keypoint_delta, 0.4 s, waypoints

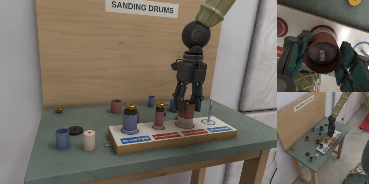R 178 219 649, 0 100 0, 94 0 33, 51. Camera 1180, 1 27 96, 100 -5 0

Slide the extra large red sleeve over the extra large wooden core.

R500523500505500503496500500
